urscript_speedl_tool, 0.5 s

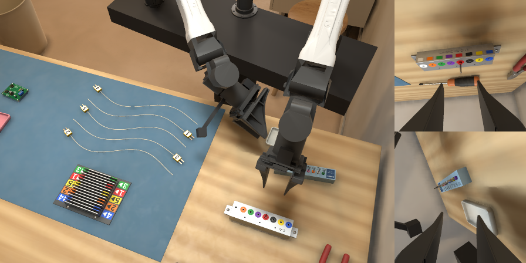R 114 760 498, 76 51 -40, -25 80 54, 45. L 134 739 343, -28 73 -62, 91 1 -41, 45. Camera 829, -5 83 56, 100 6 0

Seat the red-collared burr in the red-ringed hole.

speedl(in_tool([0.000, 0.000, 0.000, 0.00, 0.00, 0.00]), a=5) # right
rq_move(103) # right
speedl(in_tool([0.009, 0.000, -0.011, 0.00, 0.01, 0.00]), a=5) # left
rq_move(104) # left
